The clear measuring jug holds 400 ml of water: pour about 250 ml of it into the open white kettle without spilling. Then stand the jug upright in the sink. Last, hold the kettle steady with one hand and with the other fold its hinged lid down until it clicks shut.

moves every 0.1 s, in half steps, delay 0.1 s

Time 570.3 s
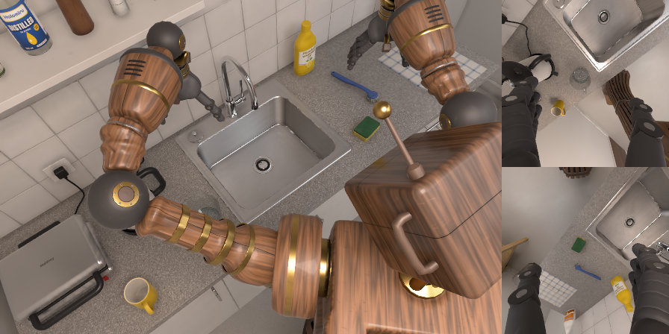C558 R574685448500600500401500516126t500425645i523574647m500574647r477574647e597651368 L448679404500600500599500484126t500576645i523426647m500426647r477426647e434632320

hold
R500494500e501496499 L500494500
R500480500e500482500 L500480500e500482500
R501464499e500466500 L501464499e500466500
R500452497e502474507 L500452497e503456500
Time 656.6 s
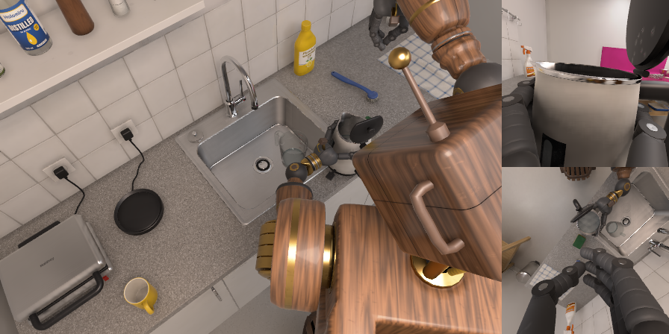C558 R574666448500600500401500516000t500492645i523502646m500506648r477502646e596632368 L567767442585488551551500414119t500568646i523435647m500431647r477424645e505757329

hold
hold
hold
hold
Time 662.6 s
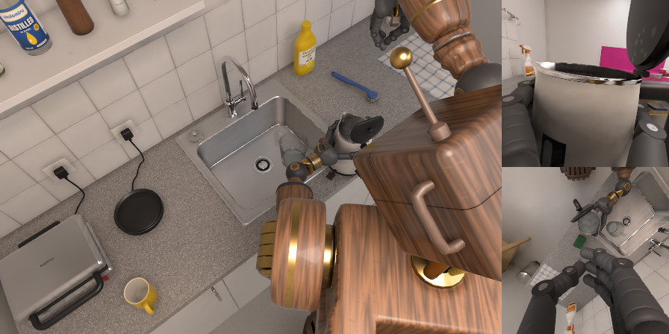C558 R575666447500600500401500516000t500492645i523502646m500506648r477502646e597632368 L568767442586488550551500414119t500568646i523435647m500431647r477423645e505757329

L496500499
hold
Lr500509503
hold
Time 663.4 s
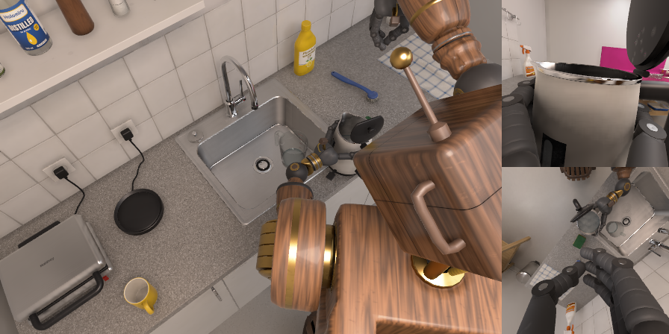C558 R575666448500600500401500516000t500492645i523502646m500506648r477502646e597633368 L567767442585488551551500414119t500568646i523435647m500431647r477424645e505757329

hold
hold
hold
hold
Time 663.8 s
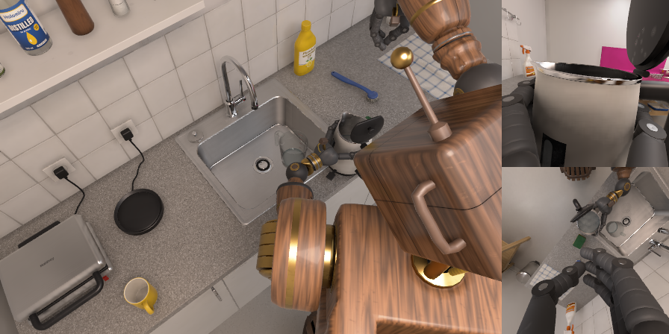C558 R575666448500600500401500516000t500492645i523502646m500506648r477502646e597633368 L568767442585488551551500414119t500568646i523435647m500431647r477424645e505757329

hold
hold
hold
L496498499
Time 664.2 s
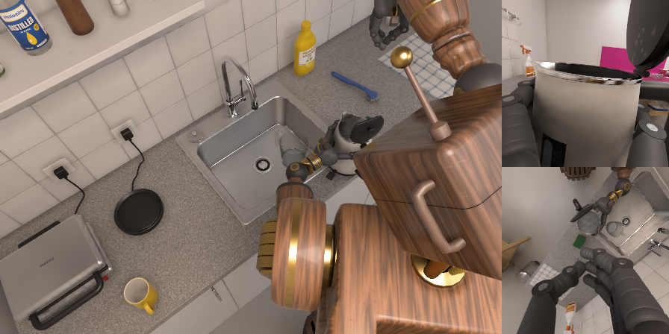C558 R574666448500600500401500515000t500492645i523502646m500506648r477502646e597633368 L567767442585488551551500414119t500568646i523435647m500431647r477424645e505757329

hold
R498490509506502505500
R497480530515506513500
R505470542518510519500
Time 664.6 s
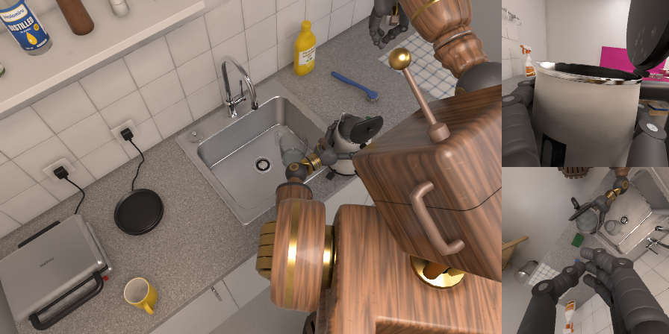C558 R574665449497600503401496517000t500492645i523502646m500506648r477502646e597631368 L567767442586488550551500414119t500568646i523435647m500431647r477424645e505757329

R517468540515514522500e532514513
R524466538514518526500e534480498
R523454540517522532500
R523460543516524536500
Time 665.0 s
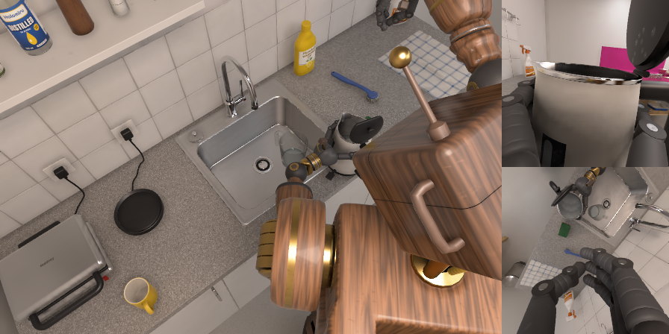C558 R577658459480597517407476527000t500492645i523502646m500506648r477502646e603632370 L567767442586488550551500414119t500568646i523435647m500431647r477424645e505757329

R527488533512526541500
R529522524502526545500 Le499500499
R529546513497526548500 Le500490500
R527558500495528550500 Le500478503
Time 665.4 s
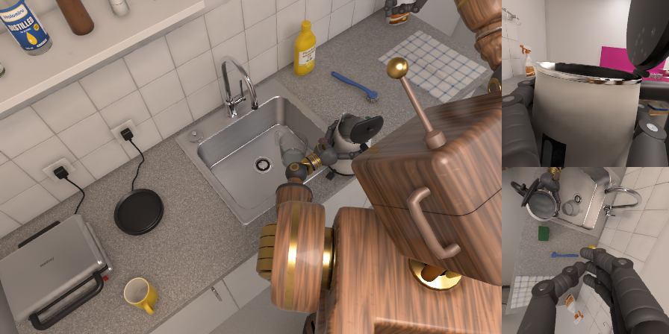C558 R583657466456587524424450542000t500492645i523502646m500506648r477502646e612632370 L567767442586488550551500414119t500568646i523435647m500431647r477424645e505760329

R527572482493532553500 Le500478503
R529576462493538553500 Lr500507503e502480504
R527580438491542551500 Le500480503
R522582420491546549500 L500500497e500480503
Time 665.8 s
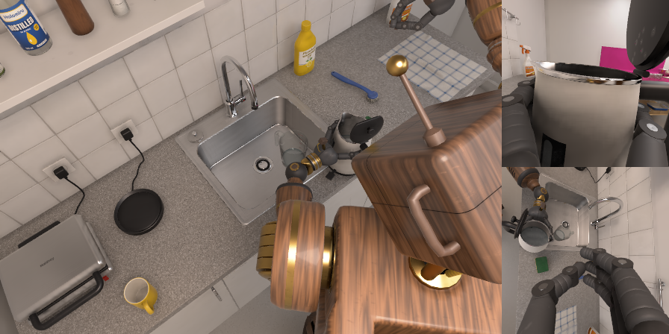C558 R589670466432573512450442564000t500492645i523502646m500506648r477502646e623641374 L567767442586488550551500414119t500568646i523435647m500431647r477424645e505760328

R516594396484552553500 Le501480501
R513594382485558546500 L499500499e501470501
R509594354477562549500 Le500456503
R513616328470568548500 Le502460504
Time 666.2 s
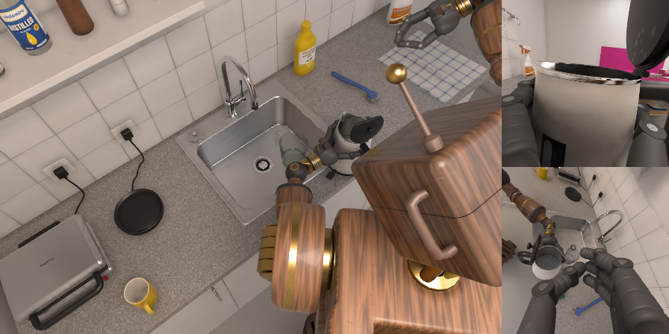C558 R592683459418558495463454581000t500492645i523502646m500506648r477502646e629652376 L567767442586488550550500414119t500568646i523435647m500431647r477424645e504762328

R518604317472576537500 Le500460503
R521614287461580537500 Le502460504
R519612277463586529500 Le502460504
R517602261459588525500 Le503460503
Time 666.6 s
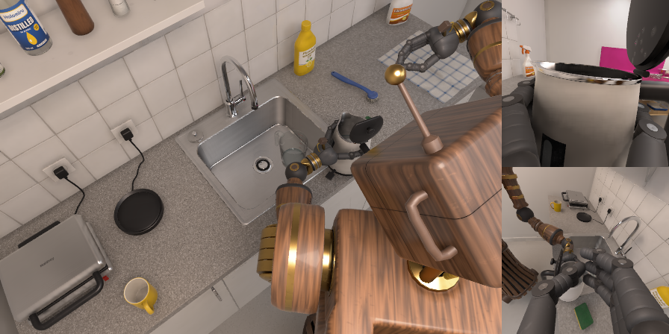C558 R594692451413544479465472589000t500492645i523502646m500506648r477502646e633663378 L567766442586488550550500414119t500568646i523435647m500431647r477424645e504762328

R515594254464590516500 Le502460504
R508548259480590501500 Le500460503
R504522258493588493500 Le502460504
R501506258499586489500 Le504460504
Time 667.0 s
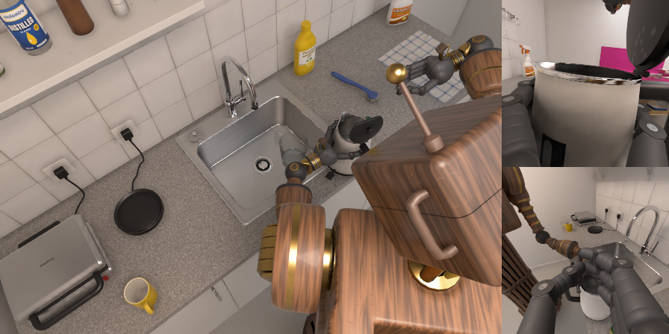C558 R596709443409526468467498594000t500492645i523502646m500506648r477502646e635677379 L567767442586488550550500414119t500568646i523435647m500431647r477424645e504762328

Le503460503
R506498262504586487500 Le503460503
Le500460503
Le502460504
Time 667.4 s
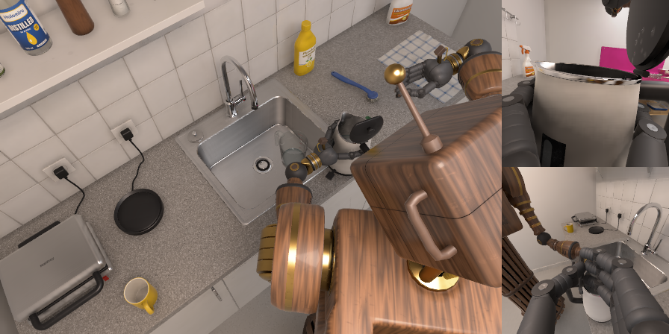C558 R596711443409525468467501594000t500492645i523502646m500506648r477502646e635679378 L567767442586488550550500414119t500568646i523435647m500431647r477424645e504762328

R504490263 Le502460504
Le503460503
Le500460503
R500500500500500500500 L500500500
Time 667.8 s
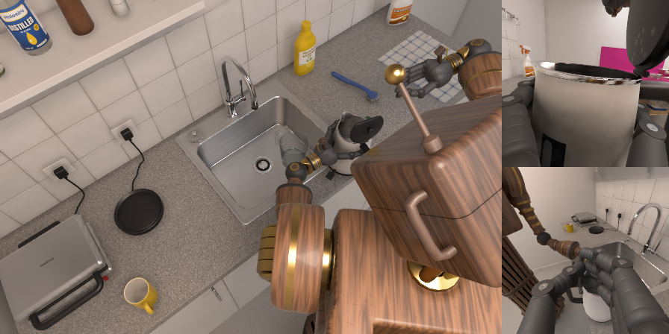C558 R596711443409525468467501594000t500492645i523502646m500506648r477502646e635679378 L567767442586488550550500414119t500568646i523435647m500431647r477424645e505762328

hold
hold
hold
hold
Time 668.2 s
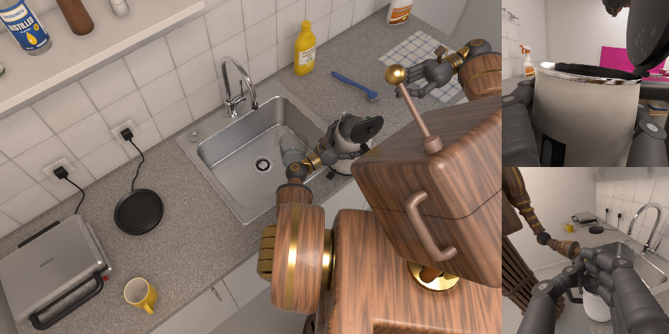C558 R596711443409525468467501594000t500492645i523502646m500506648r477502646e635680378 L567767442586488550551500414119t500568646i523435647m500431647r477424645e505762328

R499498499
hold
hold
hold
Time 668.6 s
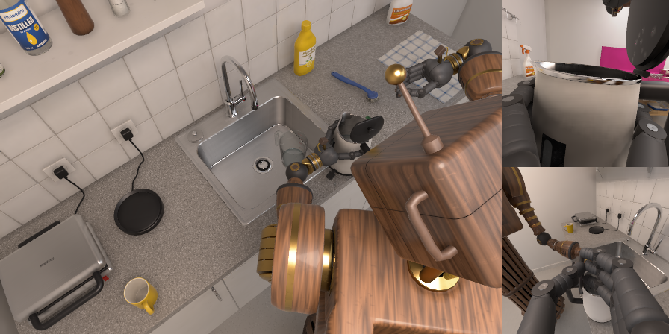C558 R596711443409525468467501594000t500492645i523502646m500506648r477502646e635679378 L568767442586488550551500414119t500568646i523435647m500431647r477424645e505762328

hold
hold
hold
hold
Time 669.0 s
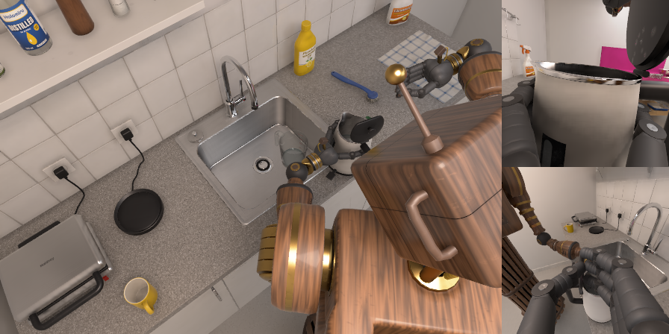C558 R596711443409525468467501594000t500492645i523502646m500506648r477502646e635679378 L568767442586488550551500414119t500568646i523435647m500431647r477424645e505762328

hold
hold
hold
hold
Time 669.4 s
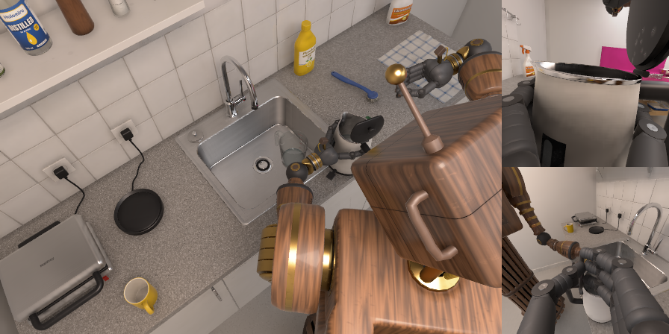C558 R596711443409525468467501594000t500492645i523502646m500506648r477502646e635679378 L568767442586488551551500414119t500568646i523435647m500431647r477424645e505762328

hold
hold
hold
hold
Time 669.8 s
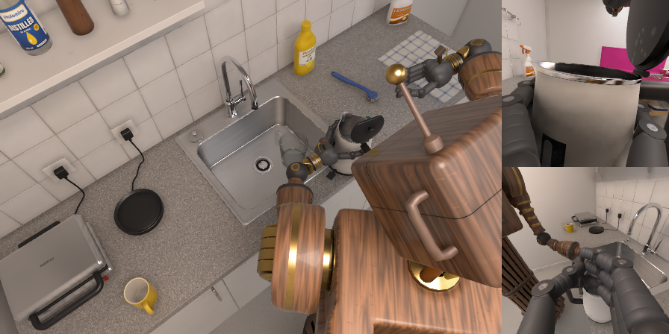C558 R596711443409525468467501594000t500492645i523502646m500506648r477502646e635679378 L568767442585488551551500414119t500568646i523435647m500431647r477424645e505762328

hold
hold
hold
hold
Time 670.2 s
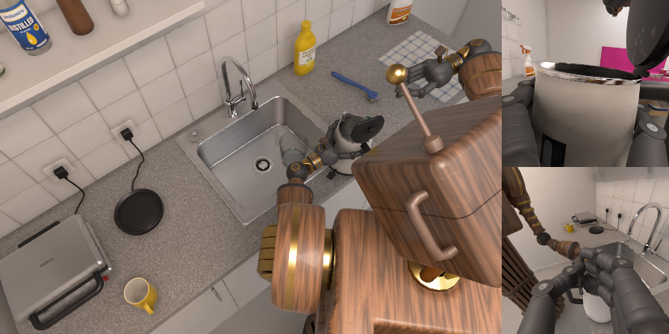C558 R596711443409525468467501594000t500492645i523502646m500506648r477502646e635679378 L568767442585488551551500414119t500568646i523435647m500431647r477424645e505762328

hold
hold
hold
hold
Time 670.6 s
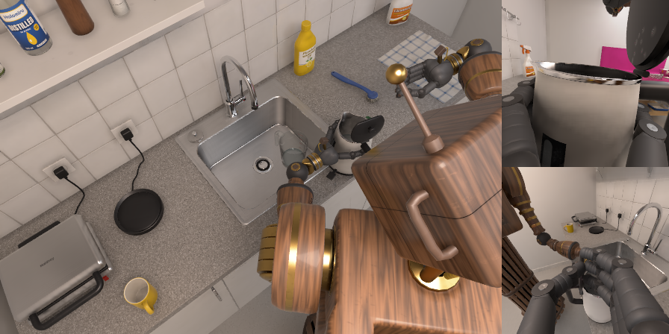C558 R596711443409525468467501594000t500492645i523502646m500506648r477502646e635679378 L568767442585488551551500414119t500568646i523435647m500431647r477424645e505762328

hold
hold
L494500497
Li500525503m500524505r500507503
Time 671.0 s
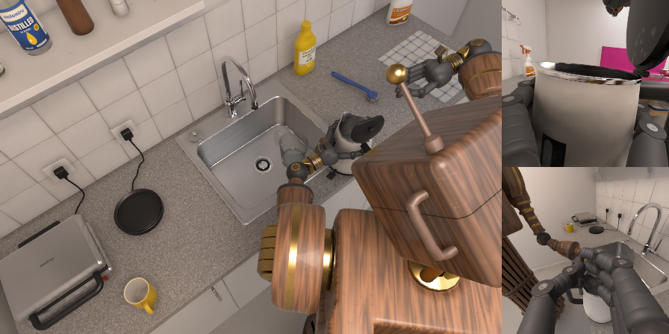C558 R596711443409525468467501594000t500492645i523502646m500506648r477502646e635679378 L568767442585488551551500414119t500568646i523435647m500431647r477424645e505762328

hold
hold
hold
hold
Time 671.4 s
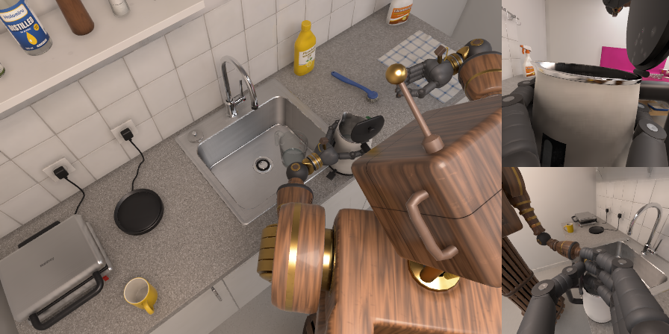C558 R596711443409525468467501594000t500492645i523502646m500506648r477502646e635679378 L568767442585488551551500414119t500568646i523435647m500431647r477424645e505762328

R495504520510506498500
R493506537518514495500e500554497
R495498536517514496500e500526497 Le496500502
R497492519e501498501
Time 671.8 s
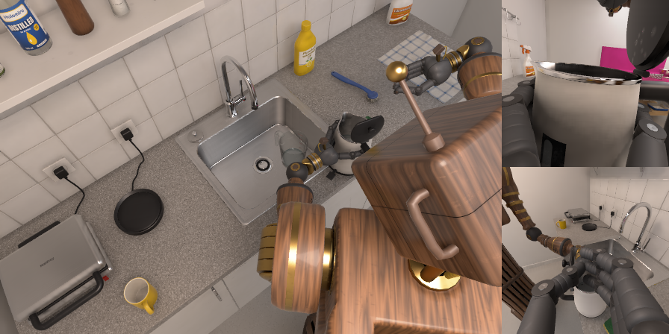C558 R596712448408529476473494596000t500492645i523502646m500506648r477502646e635685378 L568766442585488551551500414119t500568646i523435647m500431647r477424645e505761328

hold
R499496501
hold
R500498500501500499500
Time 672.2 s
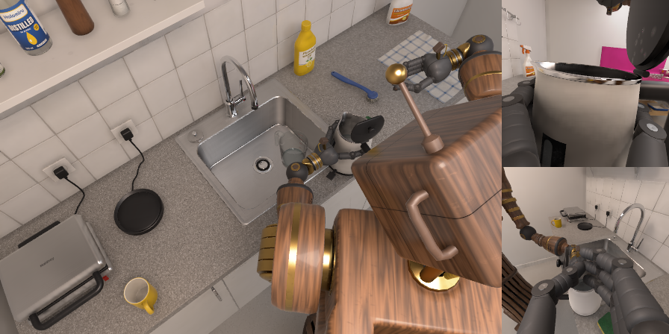C558 R596711449407530478475492596000t500492645i523502646m500506648r477502646e635685378 L568767442585488551551500414119t500568646i523435647m500431647r477424645e505762328

hold
hold
hold
hold
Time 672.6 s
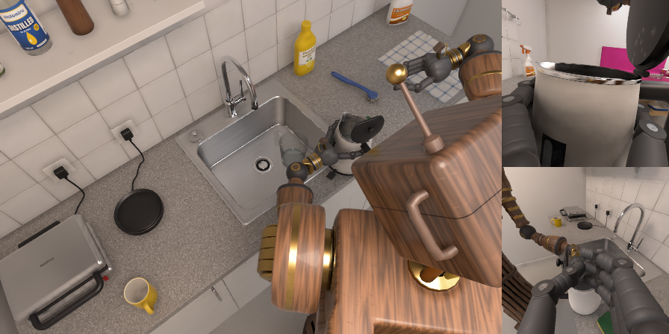C558 R596711449407531478474491596000t500492645i523502646m500506648r477502646e635684378 L568767442585488551551500414119t500568646i523435647m500431647r477424645e505762328

hold
hold
hold
R496500499
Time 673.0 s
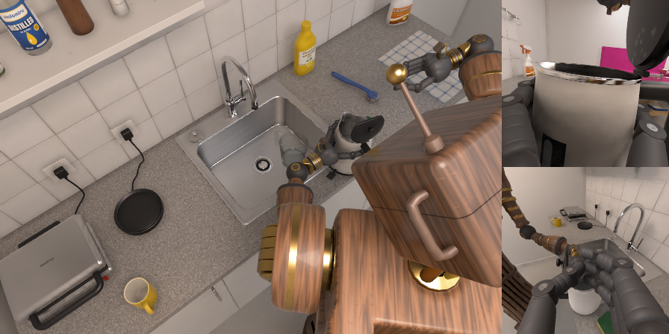C558 R596711449407531478474491596000t500492645i523502646m500506648r477502646e635684378 L568767442585488551551500414119t500568646i523435647m500431647r477424645e505762328

hold
hold
R499498499
hold
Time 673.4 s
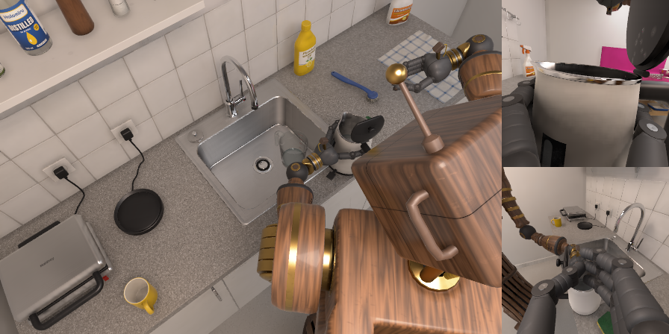C558 R596711449407531478474491596000t500492645i523502646m500506648r477502646e635685378 L568767442585488551551500414119t500568646i523435647m500431647r477424645e505762328

hold
hold
hold
hold
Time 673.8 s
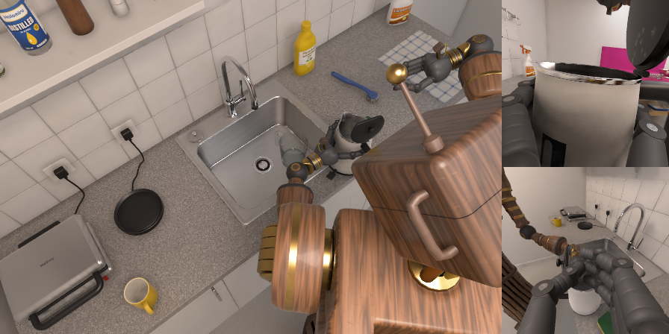C558 R596711449407531478474491596000t500492645i523502646m500506648r477502646e635685378 L568767442585488551551500414119t500568646i523435647m500431647r477424645e505762328

hold
hold
hold
hold
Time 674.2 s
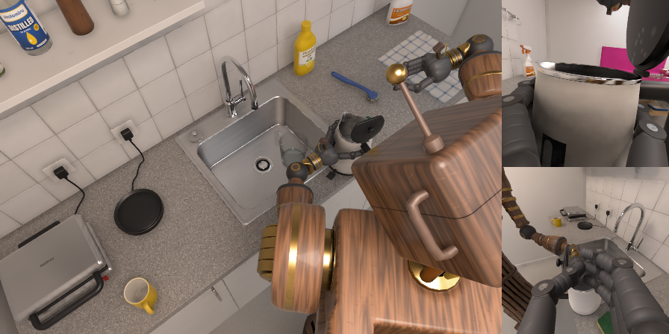C558 R596711449407531478474491596000t500492645i523502646m500506648r477502646e635685378 L568767442585488551551500414119t500568646i523435647m500431647r477424645e505762328

hold
hold
Lr500506502
hold
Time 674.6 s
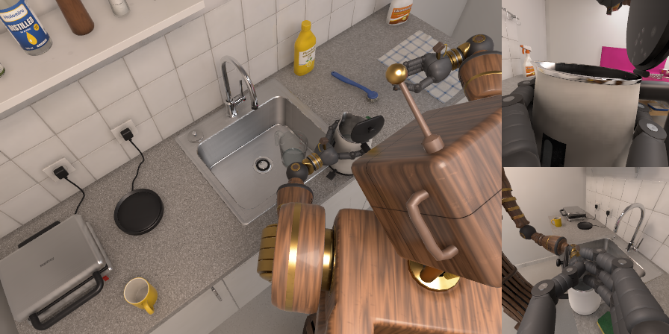C558 R596711449407531478474491596000t500492645i523502646m500506648r477502646e635685378 L568767442585488551551500414119t500568646i523435647m500431647r477424645e505762328

hold
hold
hold
hold
